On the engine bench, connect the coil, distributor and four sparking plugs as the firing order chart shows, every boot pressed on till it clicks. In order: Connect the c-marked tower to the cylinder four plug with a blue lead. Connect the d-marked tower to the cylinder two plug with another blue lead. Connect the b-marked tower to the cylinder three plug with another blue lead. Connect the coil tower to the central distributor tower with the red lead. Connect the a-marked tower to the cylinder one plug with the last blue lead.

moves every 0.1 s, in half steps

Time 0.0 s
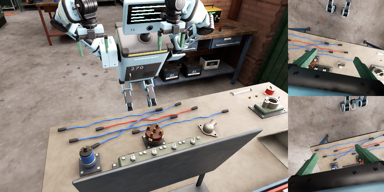C537 R437592457500600500596500529110e387565508 L533590474500600500596500530110e585572517

R500500500500500500460 L500500500500500500460
R493502488494500500460 L504504499501498502460
R484504470484500499460 L512508495502492509460
R470508447467498499460 L520514489502486515460
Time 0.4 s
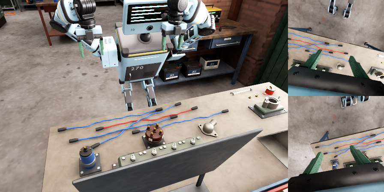C537 R435592453500600491596503529075e386566508 L535591473495600501594504534073e587573517

R456510424448498499460 L527520485504480520460
R440508409435496500460 L532524484506476523460
R429502404429494502473 L534526483507474525500
R420494405428492504500 L537528482508474523500
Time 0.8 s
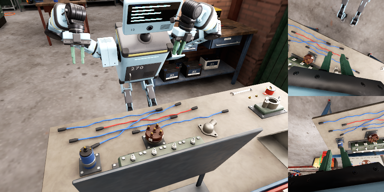C537 R421594433501584446594517528026e373578511 L542597469478597503584518551026e598580517

R414486410427490507500 L537530480506474521500
R409480414427488514500 L537532480507472519500
R403476421425488519500 L539536480509470517500
R410476429429486523500 L540538478511470514500e537530515
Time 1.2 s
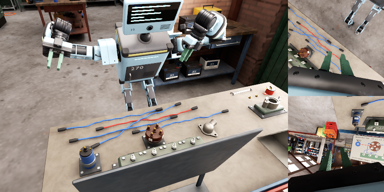C537 R402589415502544410589541522026e359606510 L551605465464593503568525569026e608588520

R427480438432486526500e494682458 L538538478509470511500e533526516
R433482445435486529500e512666466 L537538480508472509500e531526515
R444490450433486534500e524650482 L542544479508470507500e528526512
R461494455432486538500 L544548478509470505500e525524514
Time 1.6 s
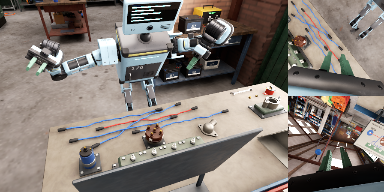C537 R389586403510497401574567505026e360642504 L560614460458591500549523584026e615594523

R486506464436488539500 L544550480510472503500
R512512472440488539500 L541548481510474501500
R538520476444488540500 L541548483509474497500
R566530480445488544500 L545552482508474494500
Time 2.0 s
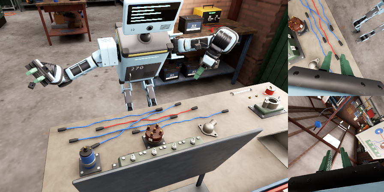C537 R394589397526461412552583478026e364656505 L569625456459591498531516594026e619599525

R589538487449488545500 L543552483509476492500
R606544496455488545500 L542550485509478490500
R611546504462490543500 L538542486507480490500
R612546510469490541500 L534538489507482490500
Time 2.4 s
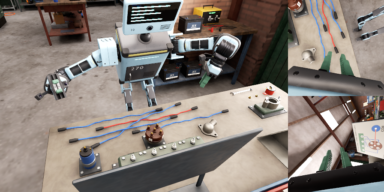C537 R418599397548447430526585454026e363653504 L578635453465594498516508598026e620602525

R612548515475490543500 L531536493507484490500
R611548521479490544500 L529534492506488487500e498498499
R610550524479490544500 L529530492504488487500
R607554528480488546500 L529528494504488487500
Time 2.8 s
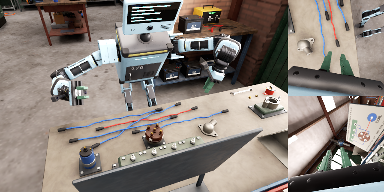C537 R442610402569455444503580440026e365651498 L584642452474597499506503600026e620602525

R603556531481486549500 L528528496505490489500
R600556534482482553500 L529526494506490487500
R594558536482480553500 L527526493504490487500
R587562536482478553500 L526524495504490487500
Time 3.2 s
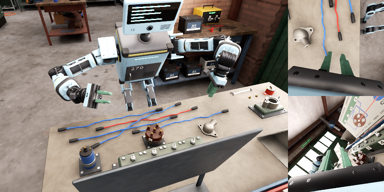C537 R464623410589479460483567427026e366643492 L590648450484599501499499600026e620603523

R585564538480476554500 L528522496505490485500
R580568539478474558500 L530522497505490485500
R574572539477470562500 L531520495503492482500
R568576537476466568500 L535520496504492480500
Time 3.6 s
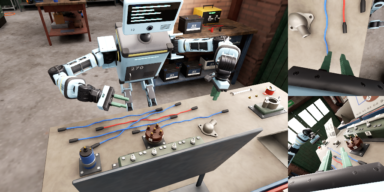C537 R482638419597516481476542413026e372636484 L597653450496600504491496600026e619604522

R563582533474464574500e549460441 L537520496504490478500
R551582526473462577500e561456437 L539518495504490478500
R535574517473462577500e571458436 L537514494504490478500
R521566506473462577500e576454441 L537512494503490476500
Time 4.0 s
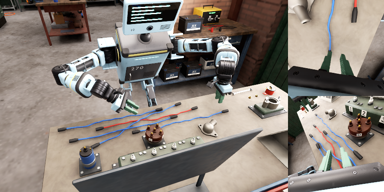C537 R491655424575566498488511401026e384628470 L606657449512599508482494598026e616603519

R510554495473466576500 L537508494504492474500
R499534483473470576500 L535504494504492474500
R491520474475472576500 L535504496504492474500
R486500464475476576500 L533498493501494475500
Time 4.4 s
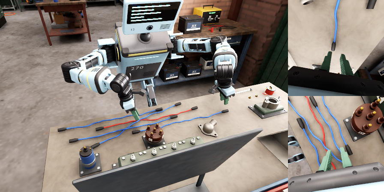C537 R490662419528596494511490401026e404617460 L613658447531594512475496597026e613602516

R482488457473480576500e607436476 L533498493502494473500
R480494454475482570500e601450484 L530512497501494475500
R482510455481484563500e599462490 L526528495501496477500
R489528467493490544500e575484493 L518538495500498485500
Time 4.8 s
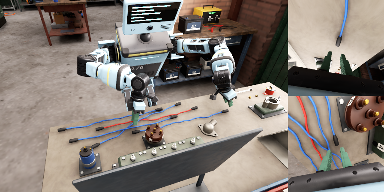C537 R486662409481596478530484406026e426606456 L620662446546588514472500596026e610603513

R495538482503496524500 L509542498500498494500
R498530493505500510500 L502528501
R501512498503500503500 L500512500
hold
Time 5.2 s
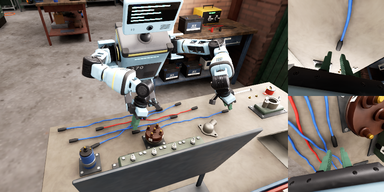C537 R486666407474594481532489406026e432607455 L621666446548587514471500596026e610606512

R501502502
hold
hold
R508520500500502500500 L493518504501498498500
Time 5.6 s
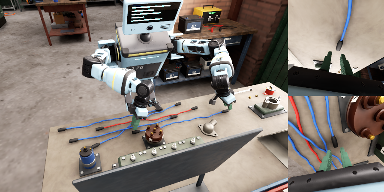C537 R486667407474595481531489406026e433607455 L620667446548587514471500596026e610606512

R515540500500504500500 L486536506
R511548497 L491546503
R504542495 L498542501e496510493
R501526498 L500526500e495504494
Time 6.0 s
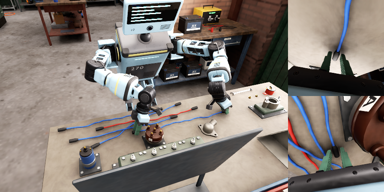C537 R488676407473595481530490405026e435612454 L619676447548586515470500595026e610609511

R500508500 L500506500500500500500e499506496
L500502500e502504501
hold
R500504500500500500474 L500502500500500500474
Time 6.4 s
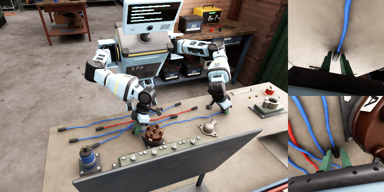C537 R488676407473595481530489405026e435613454 L619676447548586515470500595026e610609511

hold
L501502498
hold
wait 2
R501500498501500498500 L501500498499500502500
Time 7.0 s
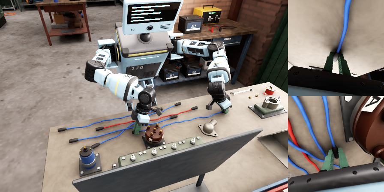C537 R488676407473595481530490405016e435613454 L619676447548586515470500595016e610609511

R501486498504500487500 L499488498496500513500
R499470498509500471500 L495472496492500527500
R498450499513500456500 L485454495488500540500
R496440499517502443500 L471444493482502553500
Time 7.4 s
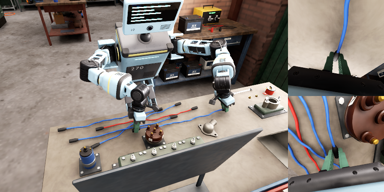C537 R488670406492599487528490405016e426612454 L617670446532594510470500595016e614608515

R494438498519502435500 L454442486480502561500
R490442497520500433500 L437446481481500565500
R486448490518502432500 L416452473481498565500
R484454483515508436500 L401458466479494563500e510516507
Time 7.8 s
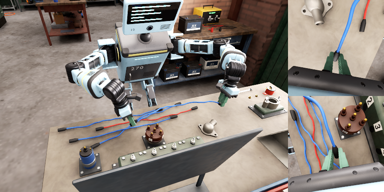C537 R486658406541591501522492403016e408618458 L603658442485599494470501595016e620609521

R483462474511516443500 L392468462479488556500e506518500
R482472463509524450500e455528518 L390476457481482549500e503522497
R482482455506530458500 L388488454486478542500e497526489
R482486449505534464500 L385492451487476536500e491522483
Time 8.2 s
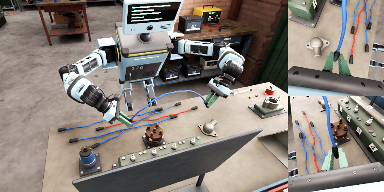C537 R482651398572569497502493400016e398624462 L579652433452585477458501591016e620613520

R480488448503534470500 L387496452489474530500e485514479
R478484448500534473500 L385490451488474526500
R474480453499534477500 L387484454485474521500
R473478457496534478500 L384480455484472518500
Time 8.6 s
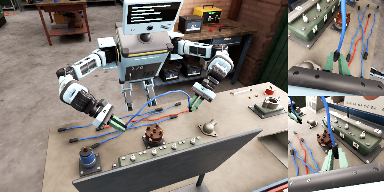C537 R478647387582553477475497403016e392628465 L555650422443571459441499581015e616615515

R470470460494534477500 L386476456485472516500
R470470462494532479500 L386472456483474516500e448460464
R472476460493528481500 L388478454483476514500
R481484459493526481500 L391484451484478512500
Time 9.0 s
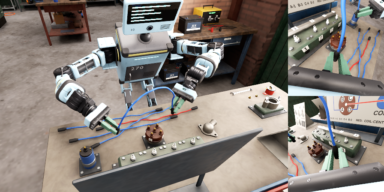C537 R472641378581538456453498412016e387630468 L531644412445559440426500568015e605608507

R496500459493522483500 L403500448486482511500
R510512461493516488500 L417514450489486507500
R518520468496510493500 L444522458493490504500
R520522477 L467522469
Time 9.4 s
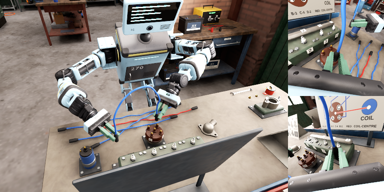C537 R473643370578528444442500419016e390633467 L513646401449550430419500559015e588604499

R514512488 L484516483
R505504497
hold
L499500502500500500500
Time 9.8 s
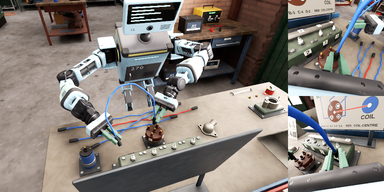C537 R474645368578528444442500419016e392634465 L511648399449550430419500559015e585606497

hold
hold
hold
R511498493508500509500 L502500494
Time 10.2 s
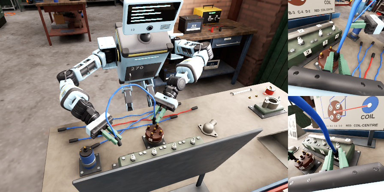C537 R474645368578528444442500419016e392634465 L511648399449550430419500559015e585606497

R519494485515500519500 L502498486
R527490481518500524500 L502498480499498502500
R528492477521500529500 L501496477
R528492475522498530500 L499496477498498499500
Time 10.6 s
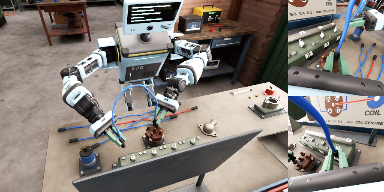C537 R479643364572548449442500418016e403625459 L512647395449549429418500558015e583609496

R530490476522498530500 L497498474498498499500
R532492476518500524500 L496500472
R533494474511500518500 L490500470
R528502477507500512500 L488504471
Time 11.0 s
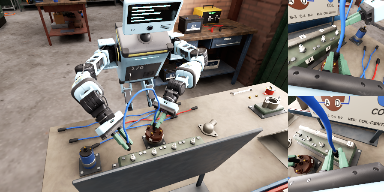C537 R486642358562566458443501418016e426617454 L510647389450549429418500557015e578614493

R525508480 L485508475
R516508488 L491506483
hold
hold
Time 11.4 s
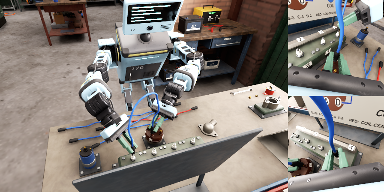C537 R490643356560568458443500418016e439616453 L508648385450549429418500557015e573617491

hold
hold
hold
hold
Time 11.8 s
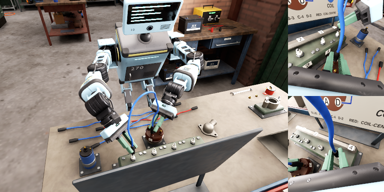C537 R490643356560568458443500418016e439616453 L508648385450549429418500557015e573617491

hold
hold
R499508498 L498506501
R497516497 L498514501
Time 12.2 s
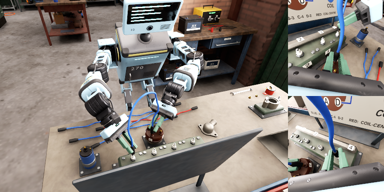C537 R489643356560568458443500418016e440616453 L508649385450549428418500557015e573617491

R499518498 L498518501
R499516498 L498518499
R500510500 L500512500
hold
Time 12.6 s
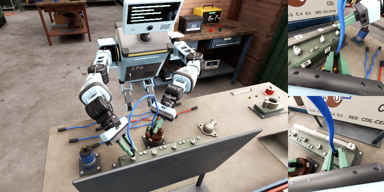C537 R489646355560568458443500418016e439618453 L508651385450548428418500557015e573619491

hold
hold
hold
R500506500 L500510500
R500508500 L500514500
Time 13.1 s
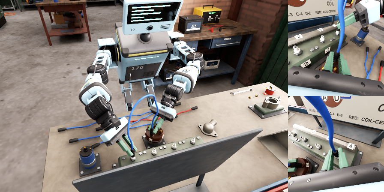C537 R489647355560568458443500418016e438618453 L508652385450548428418500557015e574619491

R498512499 L500518500
R498516499 L500520500
R500518500 L500524500
R500522500 L500528500
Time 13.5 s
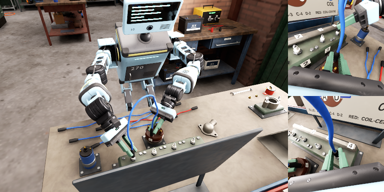C537 R489648355561567457442500418016e437619453 L508652386450547427418500557015e574619491

R500524500 L500532500
R498528499 L498536499
R498532499 L500534500
R501536498 L500538500
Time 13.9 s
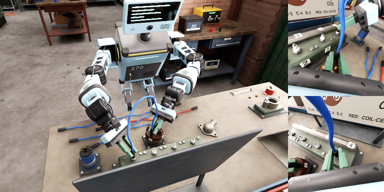C537 R489649355561566457442500418016e436620453 L508653386449546427418501557015e574620491

R500534500 L500544500
R498540499 L500548500507500496500
R499544498 L498554499
R499508496503500503500 L500506494502500499500
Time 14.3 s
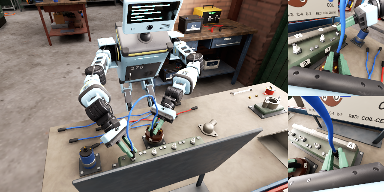C537 R489649355561565456442499418016e435621453 L508653386449544426418501557015e574621491

hold
hold
hold
R499508496502500501500
